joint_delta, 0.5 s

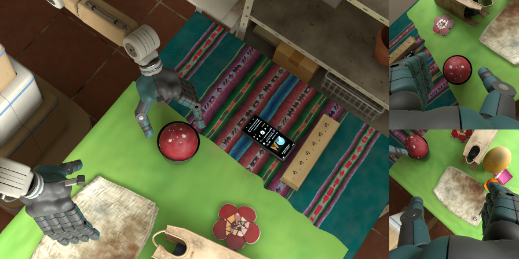R joints 31 11 95 27 -102 65, 612 -164 282, 31 28 -91, 67 -74 -1, 156, tips 0 -96 181, 43 93 184, 14 93 184, -14 93 184, -43 93 184. L joints 21 7 88 16 -73 57, 655 189 188, 56 -20 -81, -58 -79 -20, 123, tips 0 76 181, 43 -72 184, 14 -72 184, -14 -72 184, -43 -72 184. Torso joints 657. Camera 1010 -345 1802, -17 32 -93, 80 59 6

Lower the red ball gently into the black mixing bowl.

R501500498499501499500 L464516595515436514534t500520500i500481500m500481500r500481500l500481500
